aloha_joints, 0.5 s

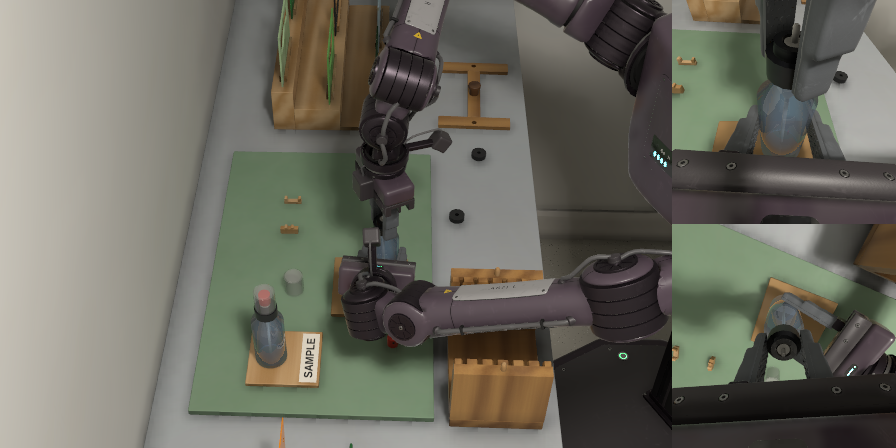R joints 122 47 -121 106 -78 18 150, 476 -241 143, 0 0 -100, 9 100 0, 33. L joints 81 -12 -124 40 4 67 74, 474 -243 69, -53 -73 -43, -81 59 0, 47. Torso joints 627. Base. Camera 1019 709 1300, -30 -62 -73, -89 46 -3
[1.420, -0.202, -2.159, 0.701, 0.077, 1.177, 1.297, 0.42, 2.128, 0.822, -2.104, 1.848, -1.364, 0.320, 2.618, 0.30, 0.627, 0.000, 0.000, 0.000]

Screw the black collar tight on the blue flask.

[1.420, -0.201, -2.156, 0.701, 0.076, 1.178, 1.299, 0.34, 2.108, 0.831, -2.076, 1.846, -1.382, 0.309, 2.813, 0.40, 0.627, 0.000, 0.000, 0.000]
